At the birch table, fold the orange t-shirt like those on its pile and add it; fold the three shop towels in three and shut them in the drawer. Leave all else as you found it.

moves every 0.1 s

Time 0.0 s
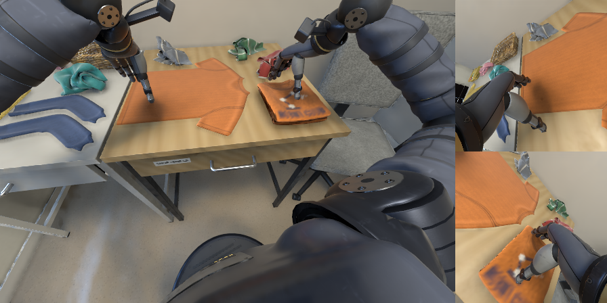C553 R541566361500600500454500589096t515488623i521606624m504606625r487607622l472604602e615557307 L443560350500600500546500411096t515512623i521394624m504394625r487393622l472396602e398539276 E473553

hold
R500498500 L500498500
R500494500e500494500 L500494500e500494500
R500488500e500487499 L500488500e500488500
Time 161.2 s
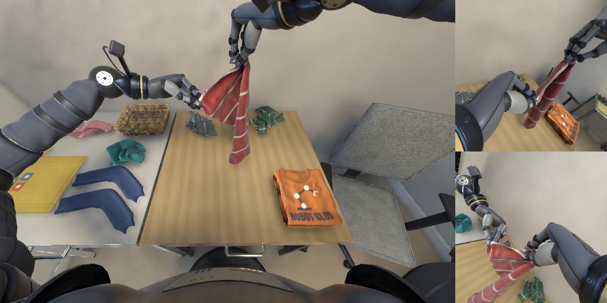C552 R504541352476594525444466576000t515539625i521551626m507551626r487547622l472549610e603508287 L477568349581549467460506409000t515460625i522450626m505453625r488453622l472451609e377568285 E500552

R503502508497505498500 L491487506508498512500
R502502508497505499500 L492486507508498513500
R502502507497504500500 L492485506508497513500
R503502508497504500500 L493485506507497513500
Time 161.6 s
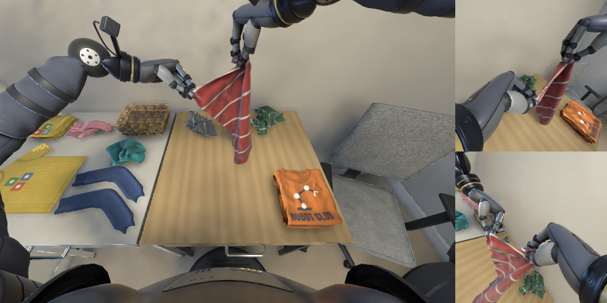C552 R506542355479595521449471581000t515539624i521551626m507551626r487547622l472549610e601508289 L473562353571567478462510408000t515459625i522450626m505453625r488453622l472451609e377560286 E500552

R503502507497504500500 L493485506507497514500
R502503507496504500500e498500502 L494485507507496513500e503479505
R502503507496504500500e495498503 L494484507507496513500
R502502507496504500500 L494483507507497513500
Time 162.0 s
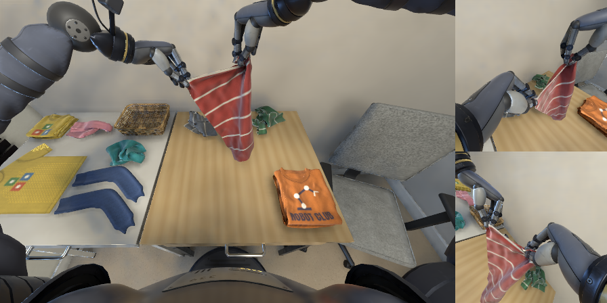C552 R506543358480596517454475586000t514539624i521551626m507551626r487547622l472549610e599507290 L470556356557582489465512407000t515459625i522450626m505454625r488453622l472451609e378552288 E500552

R502502507497504500500 L495483508508497513500
R502503508497504500500 L496484508508497513500
R502503508496504500500 L497483508507496513500
R502503507496504500500 L497483508507496513500
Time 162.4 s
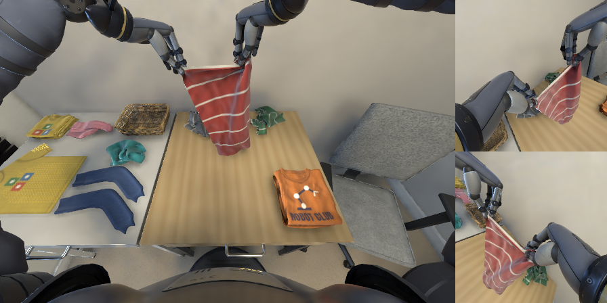C552 R507545361480597512460480589000t514539624i521551626m507551626r487547622l472549610e596507292 L467549360539592502467516407000t515459625i522450626m505454625r488453622l472451609e382544292 E500552

R502503505497503500500 L497486506506497511500
R501502504498502500500 L499489504504498508500
hold
hold
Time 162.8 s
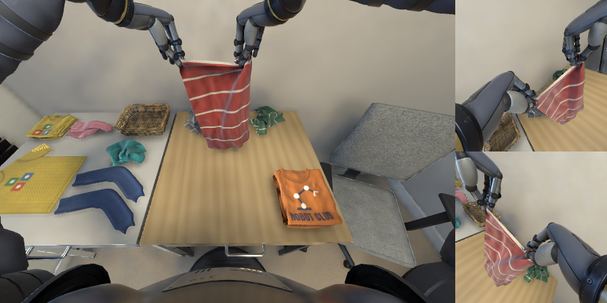C552 R507546363481598510462483591000t514539624i521551626m507551626r487547622l472549610e595508293 L467545362530595507468517407000t515459625i522450626m505454625r488453622l472451609e385539294 E500552

L499500500
hold
hold
hold
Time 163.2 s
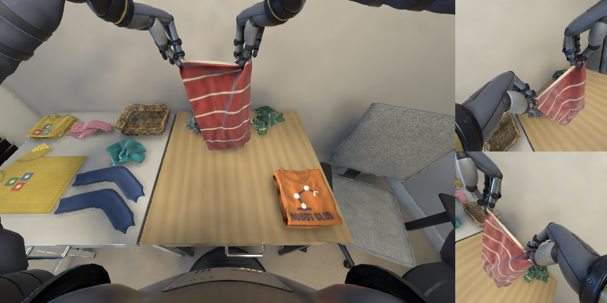C552 R507546363481598510462483591000t514539624i521551626m507551626r487547622l472549610e595508293 L467545362530595507468517407000t515459625i522450626m505454625r488453622l472451609e385539294 E500552

hold
hold
hold
hold
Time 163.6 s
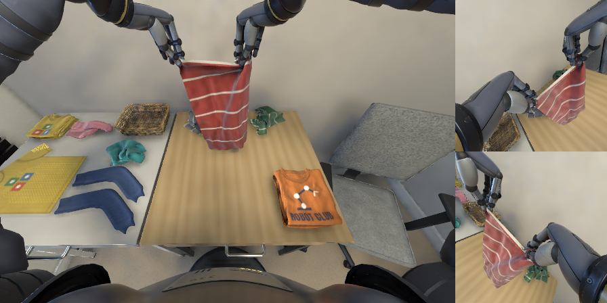C552 R507546363481598510462483591000t514539624i521551626m507551626r487547622l472549610e595508293 L467546362531595507468517407000t515459625i522450626m505454625r488453622l472451609e385539294 E500552

hold
hold
hold
hold
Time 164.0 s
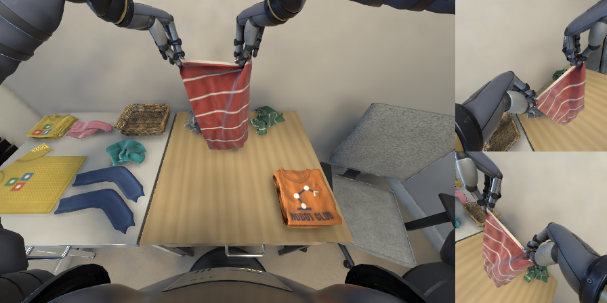C552 R507546363481598511462483591000t514539624i521551626m507551626r487547622l472549610e595508293 L467546362531595507468517407000t515459625i522450626m505454625r488453622l472451609e385539294 E500552

hold
hold
hold
hold
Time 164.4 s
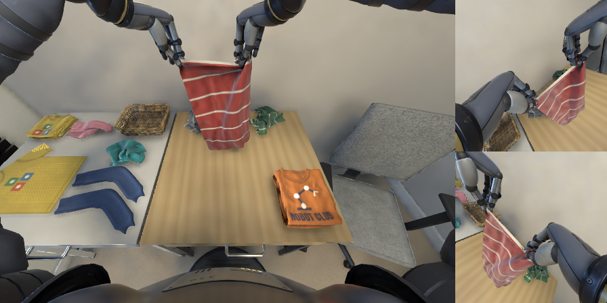C552 R507546363481598511462483591000t514539624i521551626m507551626r487547622l472549610e595508293 L467546362531595507468517407000t515459625i522450626m505454625r488453622l472451609e385539294 E500552

hold
hold
hold
hold
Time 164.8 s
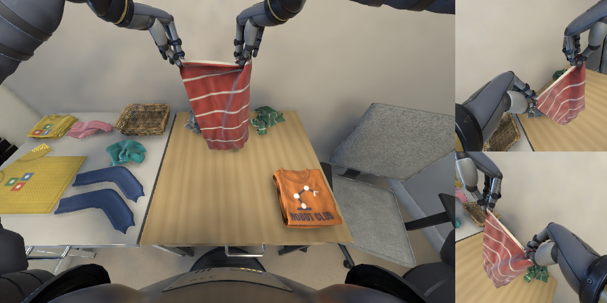C552 R507546363481598510462483591000t514539624i521551626m507551626r487547622l472549610e595508293 L467545362531595507468517407000t515459625i522450626m505454625r488453622l472451609e385539294 E500552

hold
hold
hold
hold
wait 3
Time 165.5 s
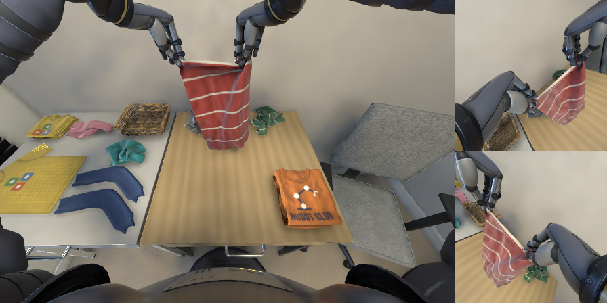C552 R507546363481598510462483591000t514539624i521551626m507551626r487547622l472549610e595508293 L467545362531595507468517407000t515459625i522450626m505454625r488453622l472451609e385539294 E500552

hold
hold
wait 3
Rt505533483i498482492m498489494r500503500l499502500
Rt502512494i500499498m498502498r499511501l498510501
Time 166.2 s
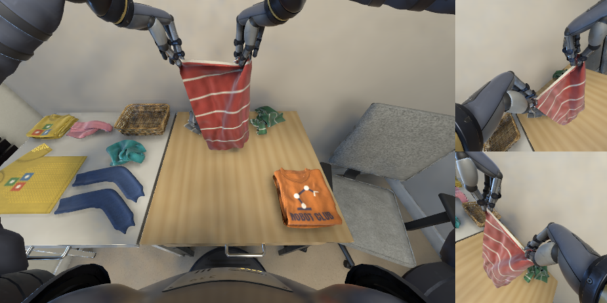C552 R507546363481598511462483591000t514539624i521551626m506551626r487547622l472550610e595508293 L467545362531595507468517407000t515459625i522450626m505454625r488453622l472451609e385539294 E500552

Rt501486500i500517500m498518499r499522502l499522501
Rt501477501i499522501m499522500r500521500l501523500
Rt501473501i499519499m500519499r501514499
Rt500486500i500513499m500511499r501508498l502508499
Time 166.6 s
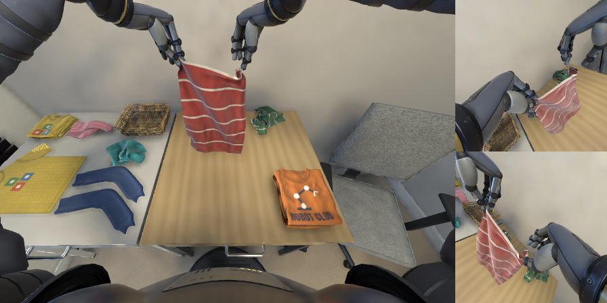C552 R508546363481598510462483591036t515521625i521571626m504572625r487570622l472574610e595508293 L467545362530595507468517407000t515459625i522450626m505454625r488453622l472451609e384539294 E500552

Rt500497500i500506500m500504500r500507499l501505499
Ri500503500r500505500
hold
hold
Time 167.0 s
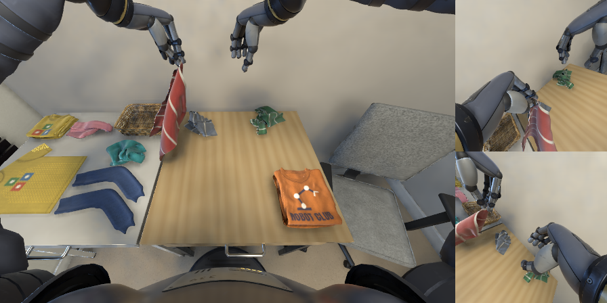C552 R508546363481598510462483591044t515517625i521576625m504576625r487577622l473579609e595508293 L467545362530595507468517407000t515459625i522450626m505454625r488453622l472451609e385539294 E500552

hold
hold
R500501499499500501500
R498502499498500504500 L501498499
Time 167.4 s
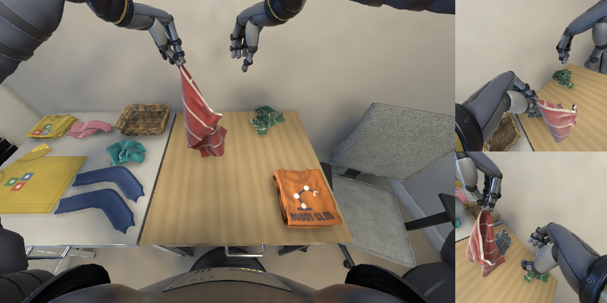C552 R508546363480598510462483591044t515517625i521576625m504576625r487577622l473579609e595508293 L467545362531595507468517407000t515459625i522450626m505454625r488453622l472451609e385539294 E500552

R499505498497499508500 L502497499501500501500
R502508497495498511500 L503496498501499502500
R508509496494498513500 L504496498501498502500
R513509497493498513500 L504496498501498502500
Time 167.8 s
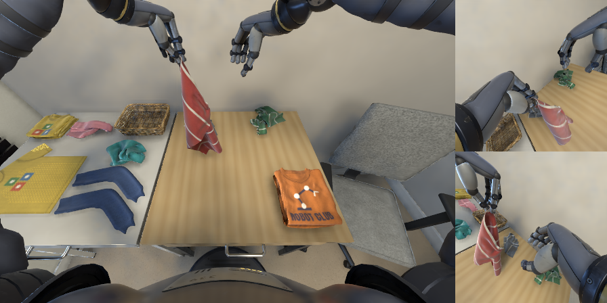C552 R508548361465594503463483591044t515517625i521577625m504576625r487577622l473579609e601514293 L467544362529595509469518407000t515459625i522450626m505454625r488453622l472451609e385538294 E500552

R516509497493498513500e522522494 L503496498500498502500
R518510496493498513500e523523492 L503496498500497502500
R520512496492498512500e522525492 L503496497501497503500
R520513496492498512500 L503496497501498503500
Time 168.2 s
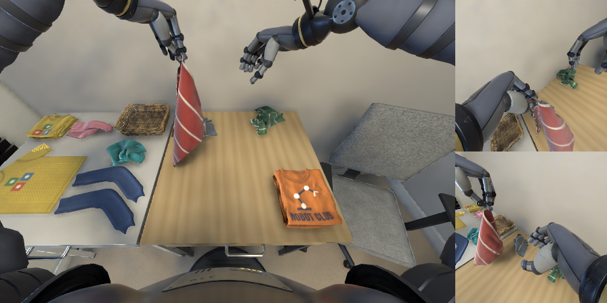C552 R515553359448585491463487592044t515517625i521577625m504576625r487577622l473579609e611525290 L469542361525596510472517406000t515459625i522450626m505454625r488453622l472451609e387536295 E500552

R518514496493498513500 L503495498501498502500
R514515496493497513500 L503495498501497502500
R509515496493498513500 L503496497500497502500
R504515497492499512500 L502497498500497502500
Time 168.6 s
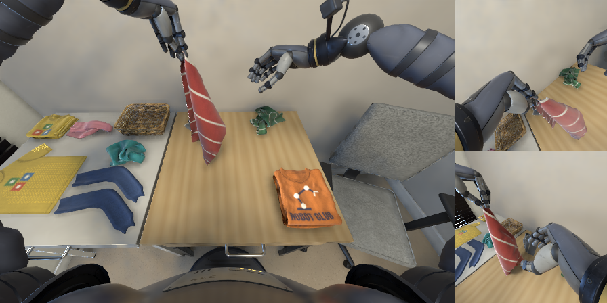C552 R520559357433571481462489592044t515517625i521577625m504576625r487577622l473579609e618537287 L470540360521597512475517405000t515459625i522450626m505454625r488453622l472451609e388533296 E500552

R500516497492499512500 L501497498501498502500
R498517497493500513500 L501497498500498502500
R498519496493500513500 L501497498500498502500
R497520496492500513500 L502497498501498502500
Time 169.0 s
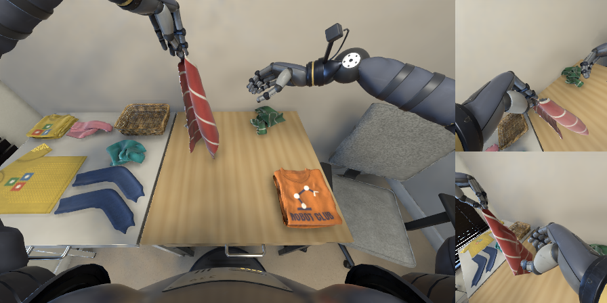C552 R520566355421554473464492593044t515517625i521577625m504576625r487577622l473579609e620548286 L470539359518597513478517404000t515459625i522450626m505454625r488453622l472451609e390531297 E500552

R495521497492500513500 L502497497501498502500
R493523497493500513500 L501497497500498502500
R491524496493500513500 L501497498500498502500
R489524496493500512500e494536500 L501497498500498502500
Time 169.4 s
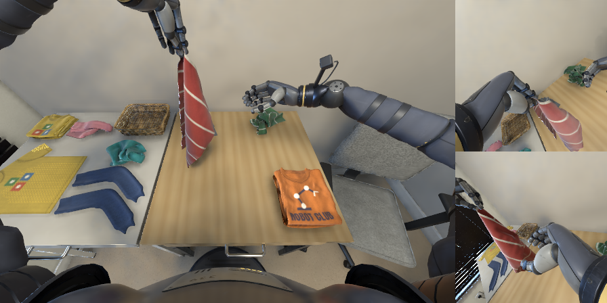C552 R516575354412534468465496593044t515517625i521577625m504576625r487577622l473579609e620562286 L471538358515598515480517404000t515459625i522450626m505454625r488453622l472451609e391529297 E500552

R489524497493500512500e492541498 L501497498500498502500
R488525496493500512500e490541497 L501497498501498502500
R489522496494500510500e489536497 L501497498501498501500
R491516497496500507500e490527497 L500498498500498501500
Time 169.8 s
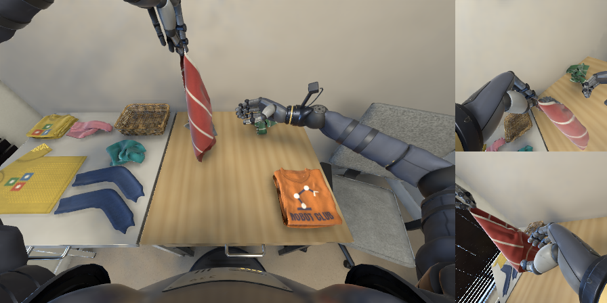C552 R511585352407515465465499594044t515517625i521577625m504576625r487577622l473579609e615579285 L471537358512598516483518403000t515459625i522450626m505454625r488453622l472451609e393527298 E500552

R494510499497500504500e493517498
Re497507499
hold
hold
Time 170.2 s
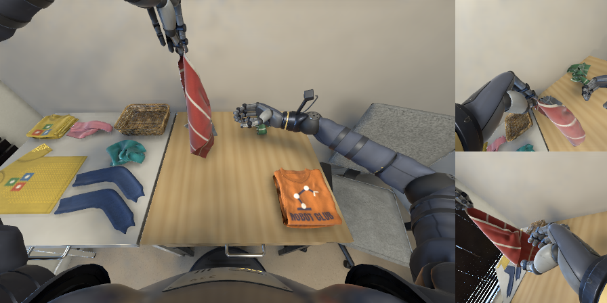C552 R510587352407511465465501594044t515517625i521577625m504576625r487577622l473579609e614583284 L471537357511598516484517403000t515459625i522450626m505454625r488453622l472451609e393527298 E500552

hold
hold
hold
hold
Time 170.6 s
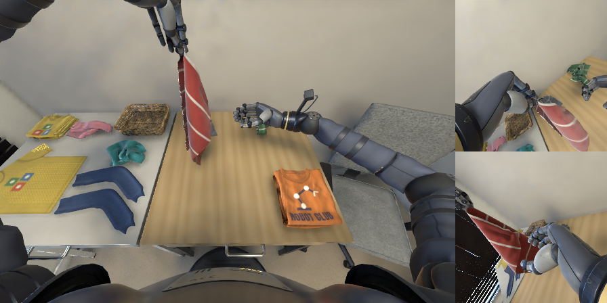C552 R510587352407511465465501594044t515517625i521577625m504576625r487577622l473579609e614583285 L471537357511598516484517403000t515459625i522450626m505454625r488453622l472451609e393527298 E500552

hold
hold
hold
hold
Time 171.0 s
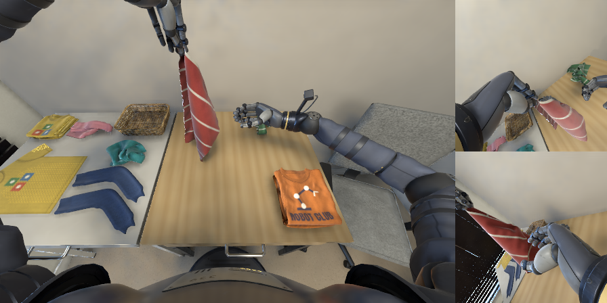C552 R510587352407511465465501594044t515517625i521577625m504576625r487577622l473579609e614583285 L471537357511598516484517403000t515459625i522450626m505454625r488453622l472451609e393527298 E500552

hold
hold
hold
hold
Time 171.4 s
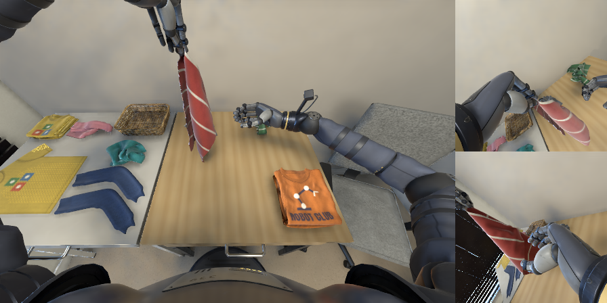C552 R510587352407511465465501594044t515517625i521577625m504576625r487577622l473579609e614583285 L471537357511598516484517403000t515459625i522450626m505454625r488453622l472451609e393527298 E500552

hold
hold
hold
hold
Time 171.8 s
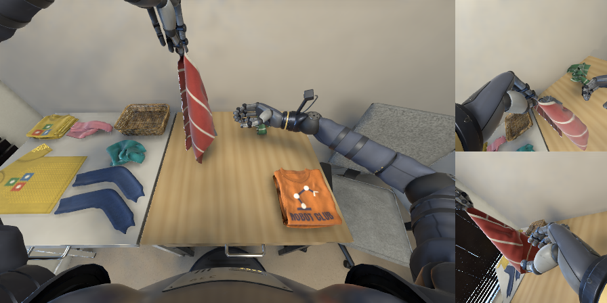C552 R510587352407511465465501594044t515517625i521577625m504576625r487577622l473579609e614583285 L471537357511598516484517403000t515459625i522450626m505454625r488453622l472451609e393527298 E500552

hold
hold
hold
hold
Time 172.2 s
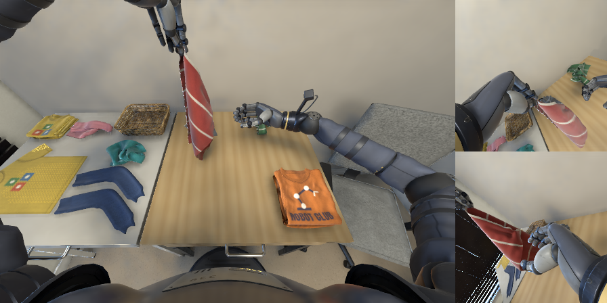C552 R510587352407511465465501594044t515517625i521577625m504576625r487577622l473579609e614583285 L471537357511598516484517403000t515459625i522450626m505454625r488453622l472451609e393527298 E500552

hold
hold
hold
hold
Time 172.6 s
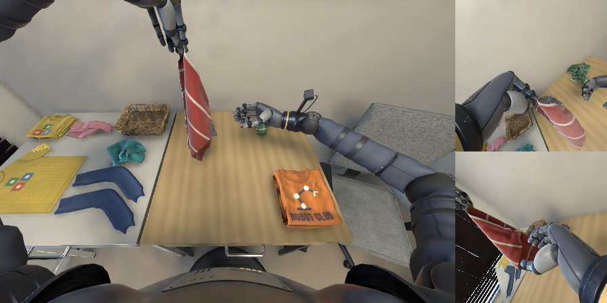C552 R510587352407511465465501594044t515517625i521577625m504576625r487577622l473579609e614583285 L471537357511598516484517403000t515459625i522450626m505454625r488453622l472451609e393527298 E500552

hold
hold
hold
hold
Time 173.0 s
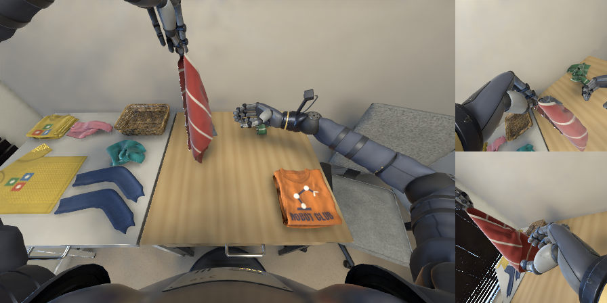C552 R510587352407511465465501594044t515517625i521577625m504576625r487577622l473579609e614583285 L471537357511598516484517403000t515459625i522450626m505454625r488453622l472451609e393527298 E500552

hold
hold
hold
hold
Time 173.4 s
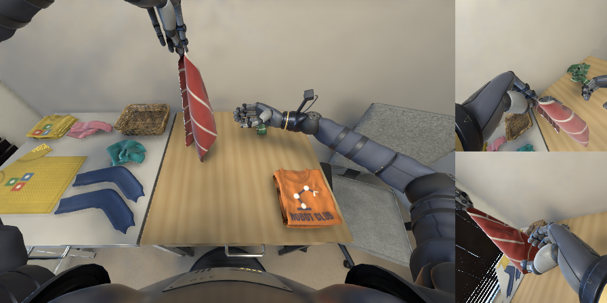C552 R510587352407511465465501594044t515517625i521577625m504576625r487577622l473579609e614583285 L471537357511598516484517403000t515459625i522450626m505454625r488453622l472451609e393527298 E500552

hold
hold
hold
hold
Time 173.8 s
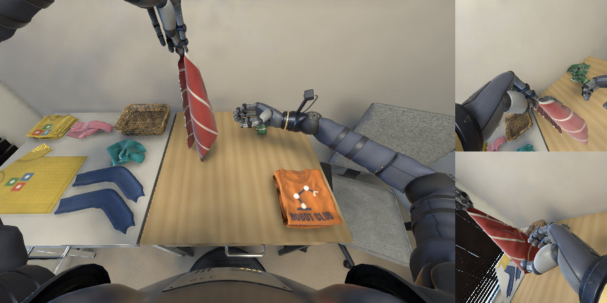C552 R510587352407511465465501594044t515517625i521577625m504576625r487577622l473579609e614583285 L471537357511598516484517403000t515459625i522450626m505454625r488453622l472451609e393527298 E500552

hold
hold
hold
hold
